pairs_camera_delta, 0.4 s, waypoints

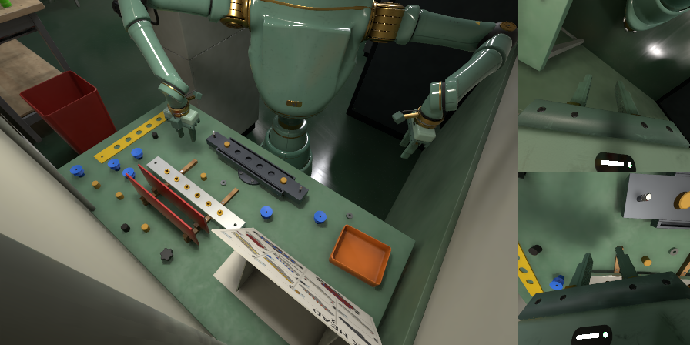R -266 -136 960, -3 59 81, 92 33 -20, 42. L 477 -77 839, -2 59 81, 24 -78 57, 42. Base. Camera 1657, 2 -58 -81

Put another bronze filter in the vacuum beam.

R: position x=+0 y=+0 z=+0 rotation rx=+0.0 ry=-0.1 rz=+0.1 | L: position x=+0 y=+0 z=+0 | base forward=+0 left=-15 turn_left=+1.2
